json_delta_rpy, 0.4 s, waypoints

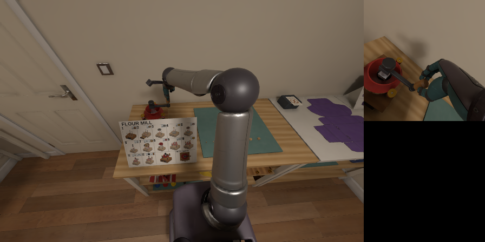R 645 193 267, 1 1 -100, 99 14 2, 18, tips 15 29 124, 24 61 125, 6 63 125, -10 43 56, -22 42 51. Base. Camera 20 148 758, 65 -5 -76, -8 -100 0

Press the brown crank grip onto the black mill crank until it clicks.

{"arm": {"position": {"x": 0.1, "y": 0.3, "z": -11.3}, "rotation": {"roll": -0.2, "pitch": 0.0, "yaw": 0.0}, "grip": 0.03, "thumb": {"thumb_x": 1.3, "thumb_y": 14.4, "thumb_z": -3.8}, "index": {"index_x": -0.8, "index_y": -7.1, "index_z": -1.6}, "middle": {"middle_x": -0.2, "middle_y": -6.8, "middle_z": -1.8}, "ring": {"ring_x": -0.1, "ring_y": 0.2, "ring_z": -0.2}, "little": {"little_x": 0.5, "little_y": -0.4, "little_z": 0.9}}}
